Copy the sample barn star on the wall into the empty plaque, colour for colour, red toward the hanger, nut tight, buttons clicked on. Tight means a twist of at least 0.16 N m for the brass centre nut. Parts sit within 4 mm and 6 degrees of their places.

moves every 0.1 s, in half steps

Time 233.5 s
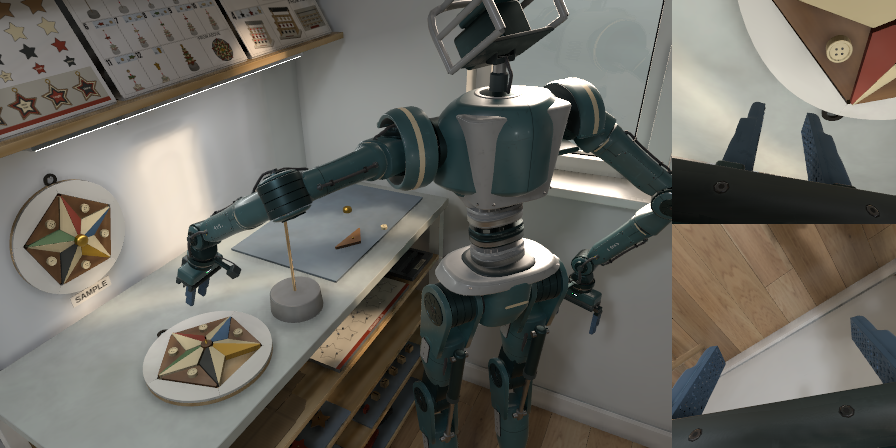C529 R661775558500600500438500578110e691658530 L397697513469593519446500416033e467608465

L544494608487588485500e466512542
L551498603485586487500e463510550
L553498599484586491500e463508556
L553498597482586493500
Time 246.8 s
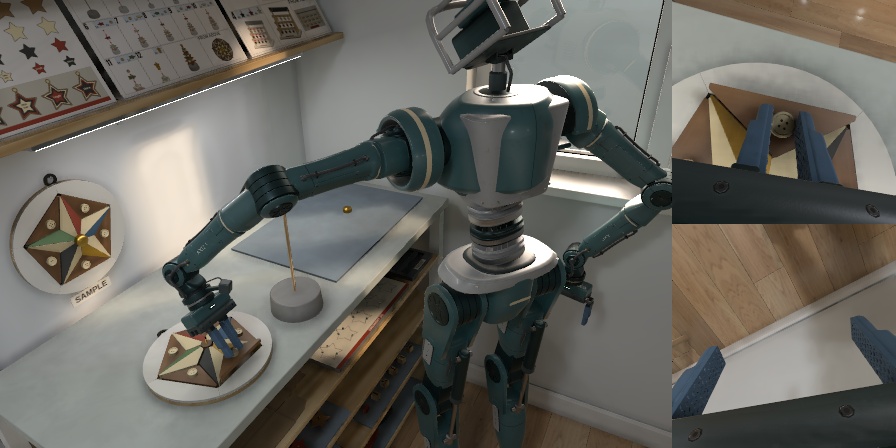C529 R659775568500600500431500572110e691658542 L428704467546584472448499414020e460610474

L498520500
L498512502
L496504504
L494500504500500498500
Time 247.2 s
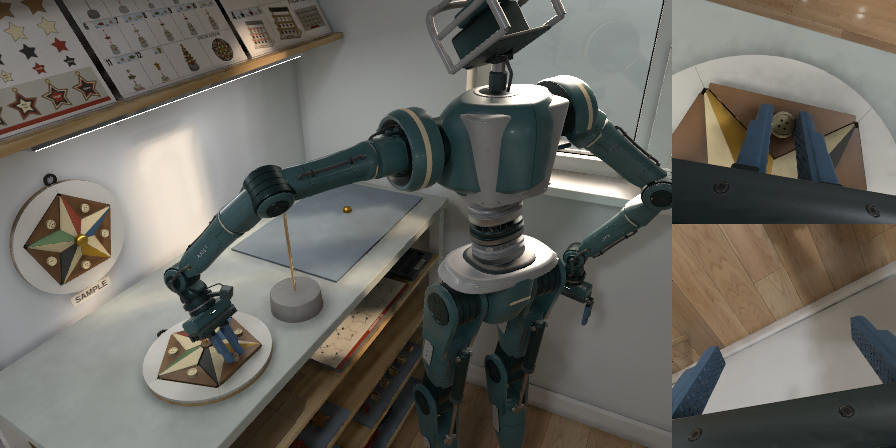C529 R659775568500600500431500572110e691658542 L428707467545585472448499414020e459611477

L494500506
L496502504
hold
L500504500e496496506
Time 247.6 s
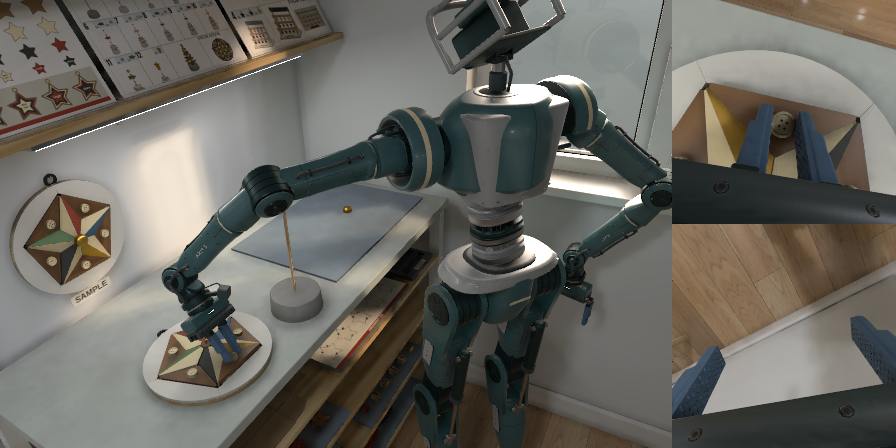C529 R659775568500600500431500572110e691658542 L427707468546584472448500414020e458612479

L500506500e496496508
L502508498e496500508
L500508500
L500508500
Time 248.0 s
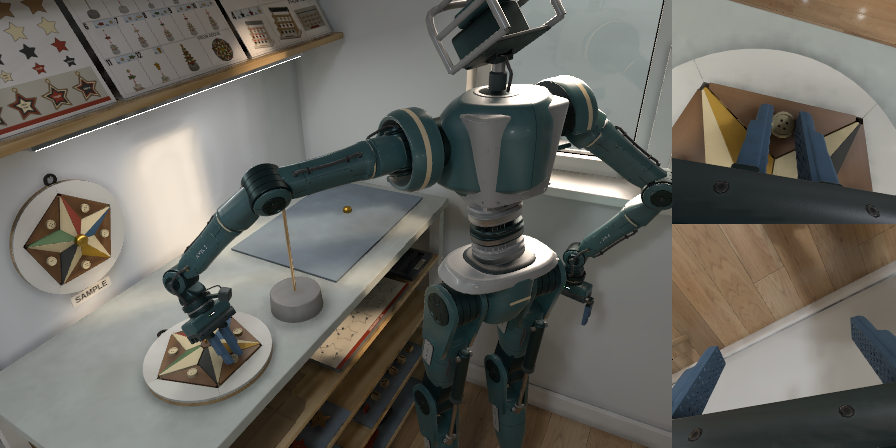C529 R659775568500600500431500572110e691658542 L427709467546584472448500414020e457612481

L500508500
hold
hold
hold
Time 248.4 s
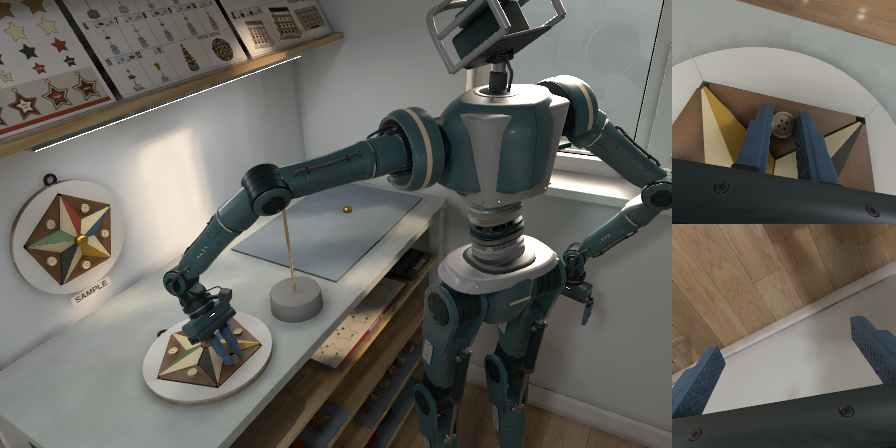C529 R659775568500600500431500572110e691658542 L427709468546584472448500414020e457613482

L500504500500500500510
L500504500500500500505
hold
hold
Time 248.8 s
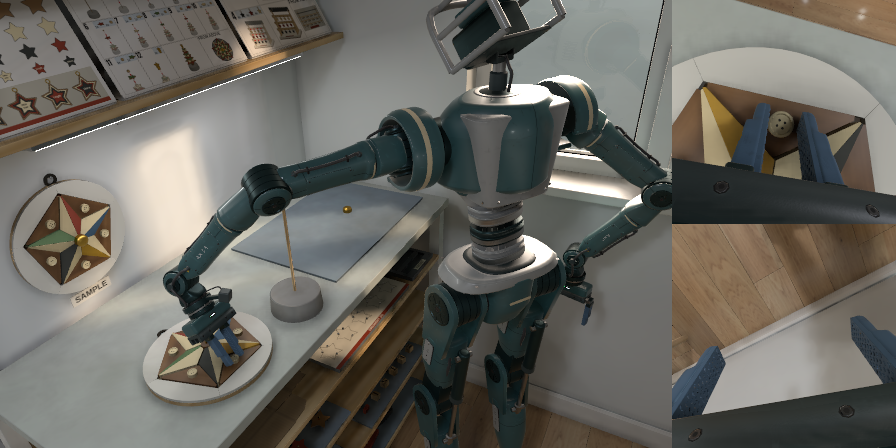C529 R659775568500600500431500572110e691658542 L427709468546584472449500414025e457613482

L500492500
L500468500
L498448504
L497442512502500502500
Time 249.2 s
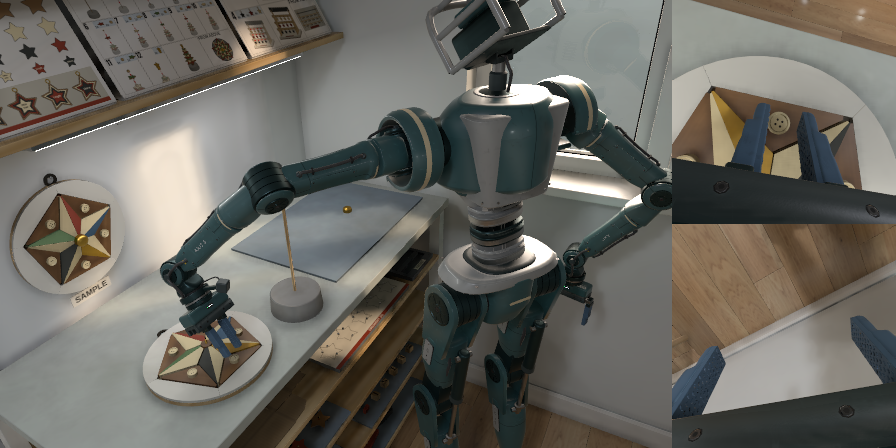C529 R659775568500600500431500572110e691658542 L427702468546584472448500414025e459609477

L494452536502500502518
L488464571502500504500
L485472601504500506500
L482472615506500506500
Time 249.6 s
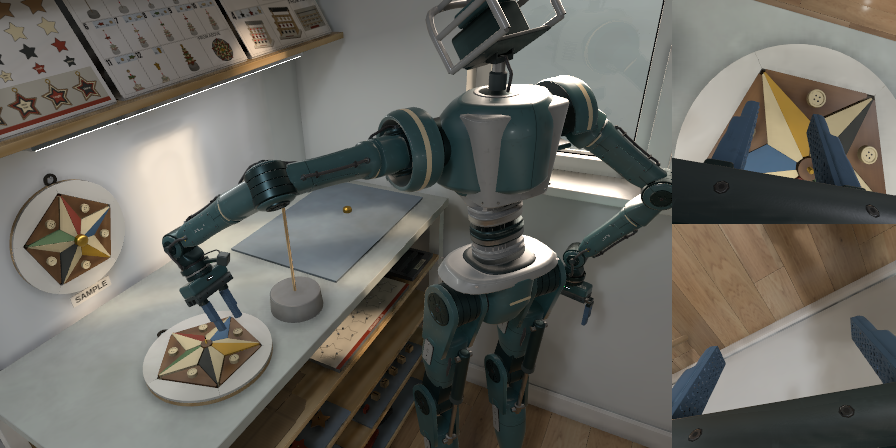C529 R659775568500600500431500572110e691658542 L424694485542587474448500414043e460607474

L482470619506500506500
L484470623506500508500
L488474624506500508500
L494476622506500508500
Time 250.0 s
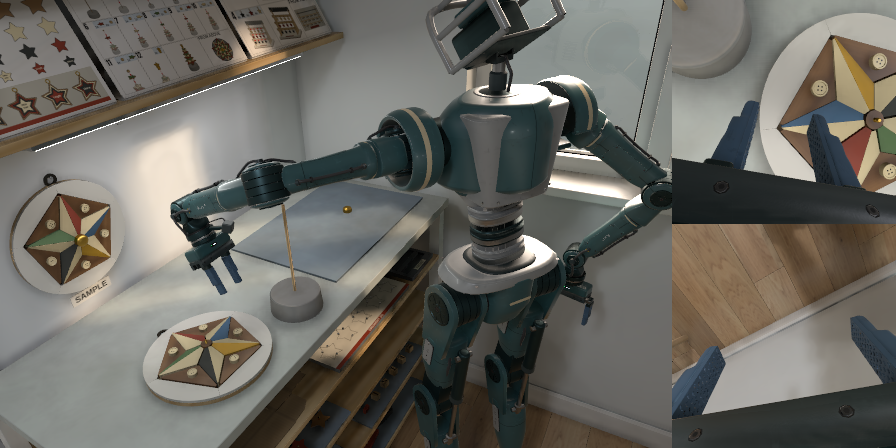C529 R659775568500600500431500572110e691658542 L421687511537590477448500414043e457610481

L500480624506500508500
L506482624506500508500
L510484627506500508500
L512484625506500508500
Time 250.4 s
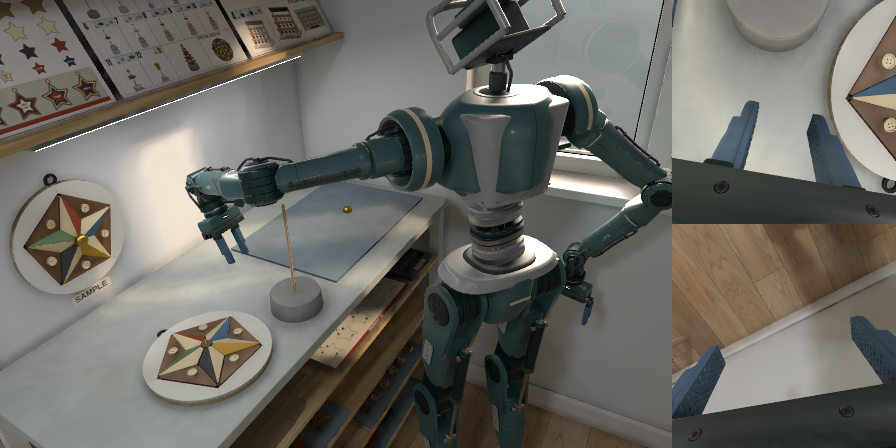C529 R659775568500600500431500572110e691658542 L422683535532593480448500415043e453613492

L518488623506500508500e485508567
L524492621506500508500
L532494622508500508500
L540500618508500508500
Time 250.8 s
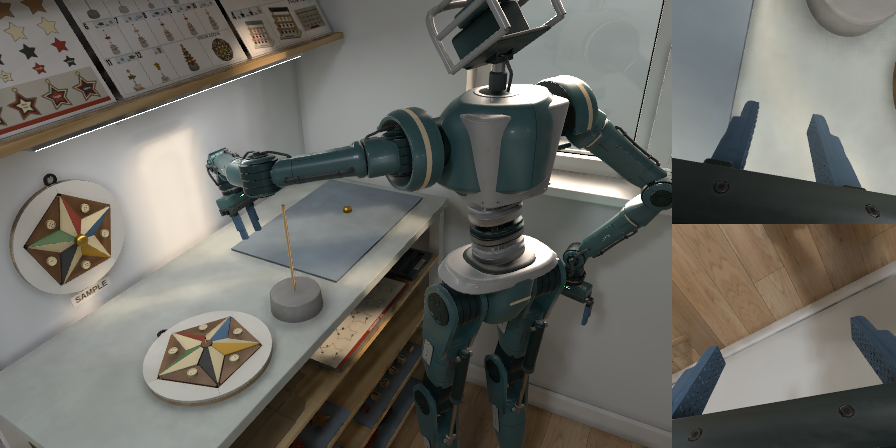C529 R659775568500600500431500572110e691658542 L428681565525596485448500415043e450615507

L544502618508500508500
L544502618506500508500
L548504613506500508500
L558510609508500508500e510506575
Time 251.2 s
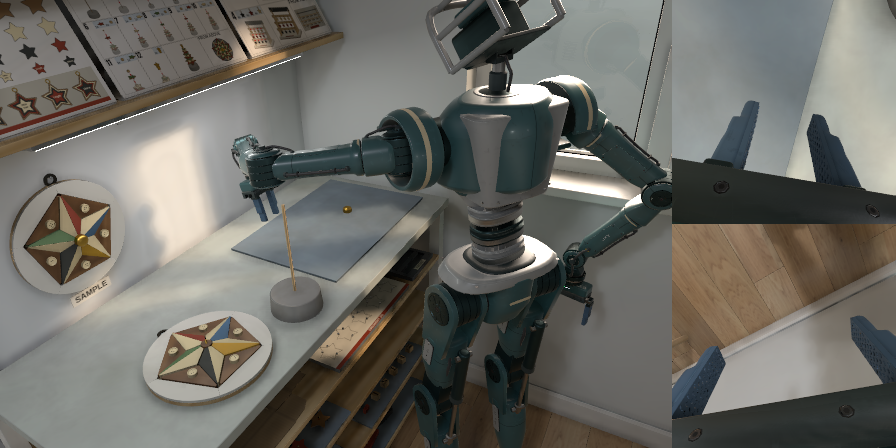C529 R659775568500600500431500572110e691658542 L438682590519597488448500415043e451618524

L565516605508500508500e516506575
L569516606506500508500e522508577
L573518602506500508500
L573518600508500508500
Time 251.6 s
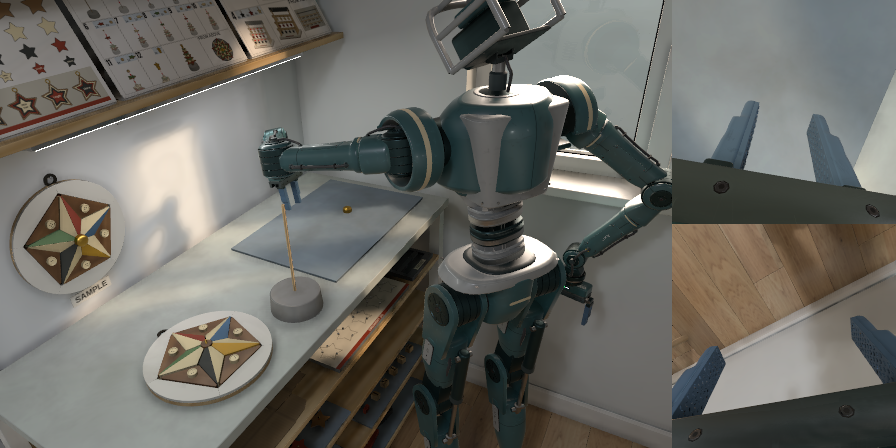C529 R659775568500600500431500572110e691658542 L453686612513599492448500415043e455620541

L577522596508500508500
L583526590506500508500
L588528587506500508500
L588530583506500508500e558512575
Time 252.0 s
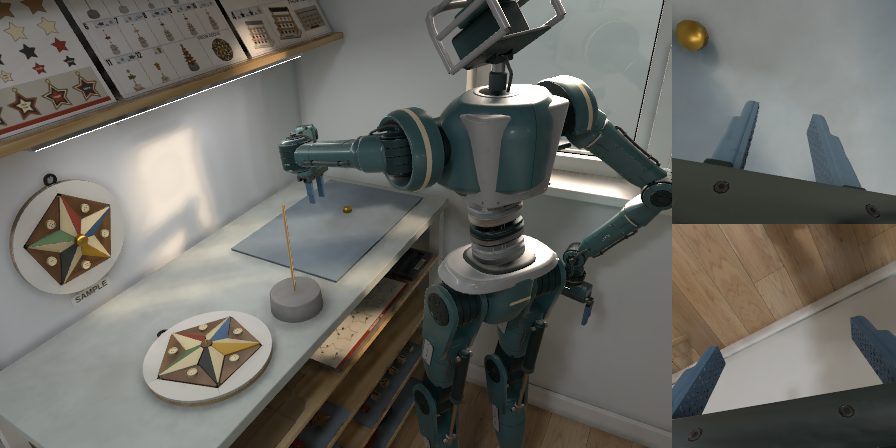C529 R659775568500600500431500572110e691658542 L471691632507600496448500415043e465624558

L590530581506500508500e566510574
L588530579506500508500e576514572
L577536566506502506500e577520562
L556544549
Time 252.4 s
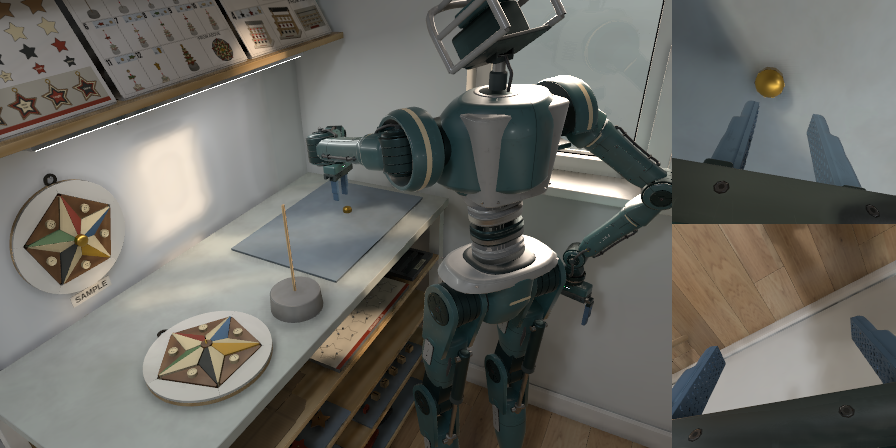C529 R659775568500600500431500572110e691658542 L489699648501600499448500415043e481627574

L531536528502500502500
L511518511
hold
hold
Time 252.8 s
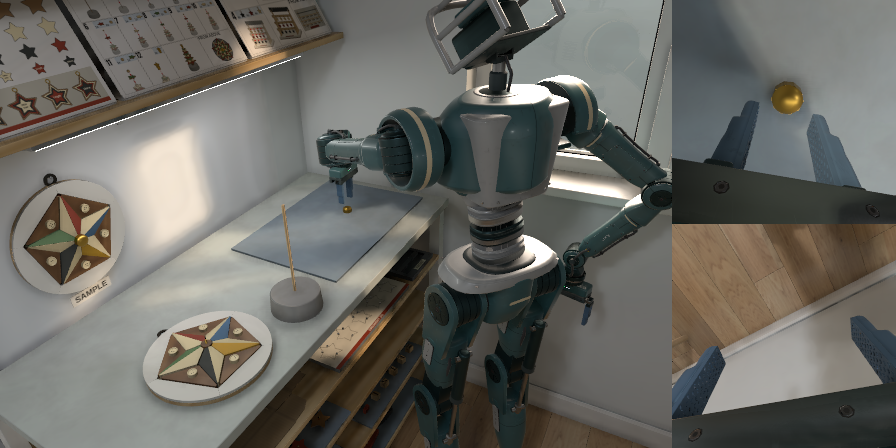C529 R659775568500600500431500572110e691658542 L491702650501600500448500415043e488630578

hold
hold
L502526498502500502500
L504550494
L504550494
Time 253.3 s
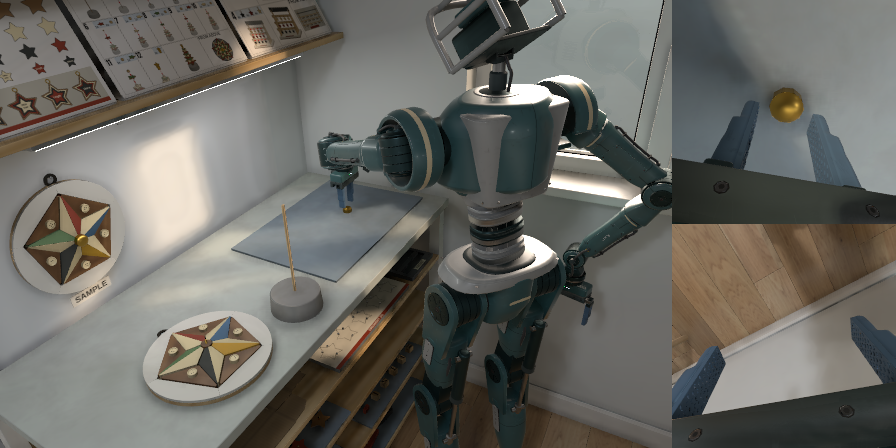C529 R659775568500600500431500572110e691658542 L491708649500600500448500415043e489632577

L502534498500500500496
L502518498
L500504500500500500496
L500500500500500500496
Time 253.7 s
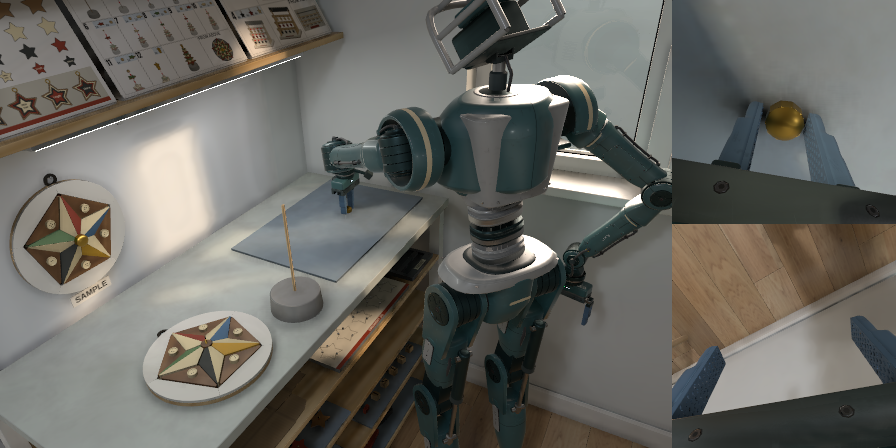C529 R659775568500600500431500572110e691658542 L492712649500600500448500415037e491635578

L500500500500500500496
L500500500500500500496
L500500500500500500496
L500500500500500500496
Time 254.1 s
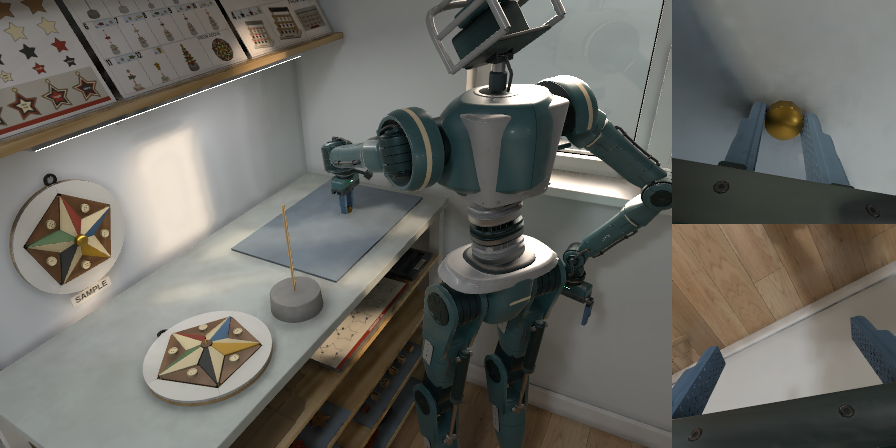C529 R659775568500600500431500572110e691658542 L492712649500600500448500415031e491635578

hold
L500500500500500500496
L500496500
L500482500
L500462502
L500440502
